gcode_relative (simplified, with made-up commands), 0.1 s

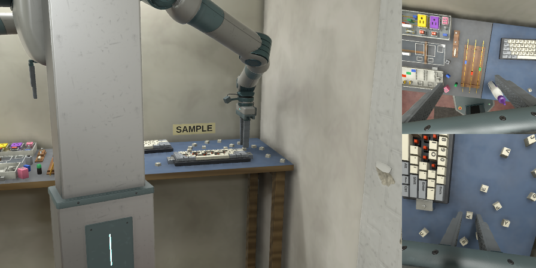R 410 -760 831, 0 1 -100, 96 -27 0, 33. L 568 -18 1073, 0 0 -100, 0 -100 0, 128. Base. Camera -1197 267 1334, 87 -44 -24, -45 -89 0

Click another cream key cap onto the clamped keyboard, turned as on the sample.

T1 G91 G1 X-0.3 Y0.3 Z-0.4
